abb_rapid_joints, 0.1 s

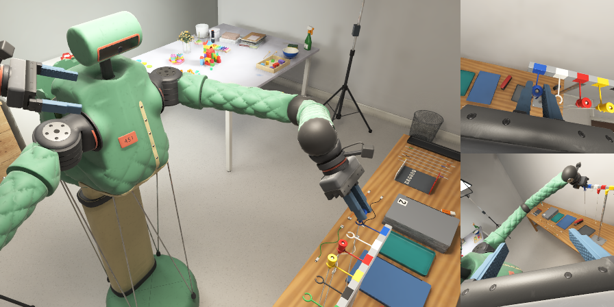R joints 70 65 8 137 -55 83 37, 347 -290 1696, 46 80 -39, 81 -55 -18, 110. L joints 87 22 -64 91 -132 91 55, 950 -8 1447, 69 -4 -72, -6 -100 0, 18. Torso joints 865. Camera 1033 -656 2061, -46 64 -61, 81 58 0
T_ROB_R: MoveAbsJ [70.2,64.9,8.4,136.8,-54.8,82.7,36.6], vmax, fine, tool0;
T_ROB_R: g_MoveTo 110.0;
T_ROB_L: MoveAbsJ [86.6,21.8,-64.4,90.8,-132.0,90.9,54.9], vmax, fine, tool0;
T_ROB_L: g_MoveTo 17.9;
Set_torso [864.6];

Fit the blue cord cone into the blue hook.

T_ROB_L: MoveAbsJ [85.9,22.0,-64.7,91.3,-132.6,90.5,55.2], vmax, fine, tool0;
T_ROB_L: g_MoveTo 10.9;
